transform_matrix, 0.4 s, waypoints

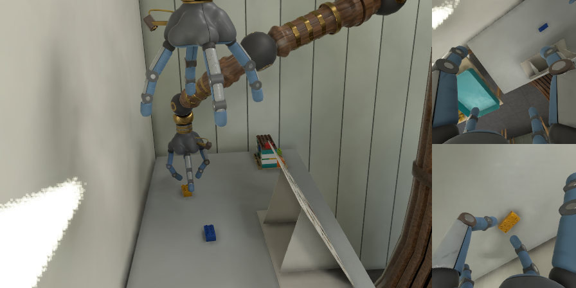R 679 -523 72, -2 0 -100, 99 -16 -2, 48, tips 0 -34 179, 146 0 158, 0 34 178, -144 0 159. L 773 152 551, 0 0 -100, 0 -100 0, 195, tips 0 110 179, 110 0 179, 0 -110 179, -110 0 179. Camera 964 912 769, -25 -90 -37, -96 28 -5
right matrix: 0.159 0.987 -0.015 0.679 0.987 -0.159 0.001 -0.523 -0.001 -0.015 -1.000 0.072; gripper: 0.048; thumb: 0.000 -0.034 0.179; index: 0.146 0.000 0.158; middle: 0.000 0.034 0.178; ring: -0.144 0.000 0.159
left matrix: 1.000 0.000 -0.002 0.773 0.000 -1.000 0.000 0.152 -0.002 0.000 -1.000 0.551; gripper: 0.195; thumb: 0.000 0.110 0.179; index: 0.110 0.000 0.179; middle: 0.000 -0.110 0.179; ring: -0.110 0.000 0.179

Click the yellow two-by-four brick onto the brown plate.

right matrix: 0.159 0.987 -0.004 0.691 0.987 -0.159 0.000 -0.521 0.000 -0.003 -1.000 0.062; thumb: 0.000 -0.034 0.178; index: 0.147 0.000 0.157; ring: -0.147 0.000 0.157
left matrix: 1.000 0.000 -0.003 0.773 0.000 -1.000 0.000 0.152 -0.003 0.000 -1.000 0.551
